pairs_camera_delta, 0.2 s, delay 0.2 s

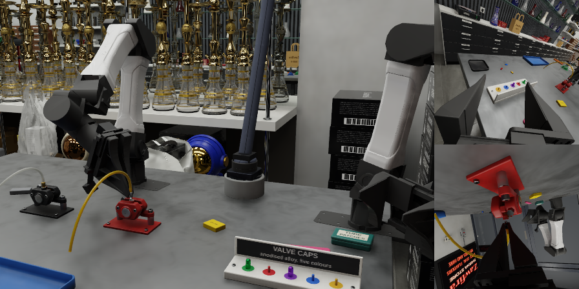R -179 94 844, 72 56 -41, 59 -19 79, 7. L 254 90 643, -84 25 -49, -54 -34 77, 75. Camera 363, 0 -97 -23

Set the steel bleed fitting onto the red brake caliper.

R: position x=+1 y=+2 z=+1 rotation rx=-0.4 ry=+1.5 rz=-0.1 grip=-7 | L: position x=+0 y=+0 z=+0 rotation rx=-0.1 ry=+0.1 rz=+0.0
